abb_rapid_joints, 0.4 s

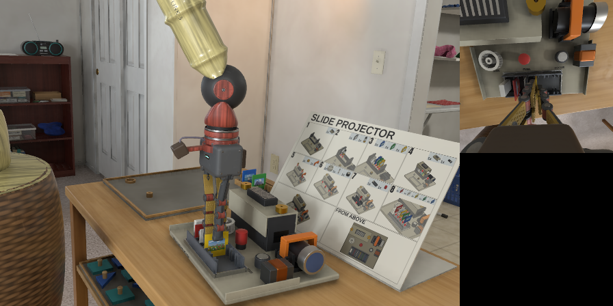R joints 41 10 41 99 -1 30 -25, 393 -319 75, -1 0 -100, -27 -96 0, 2. Torso joints 273. Base. Camera -126 -936 435, 64 73 -24, 76 -65 5
MoveAbsJ [41.2,10.1,41.1,98.8,-0.5,30.3,-24.9], vmax, fine, tool0;
g_MoveTo 1.9;
Set_torso [272.9];
Set_base [0.0,0.0,0.0];

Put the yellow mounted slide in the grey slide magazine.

MoveAbsJ [41.3,10.3,41.1,98.7,-0.5,30.3,-25.0], vmax, fine, tool0;
g_MoveTo 16.9;
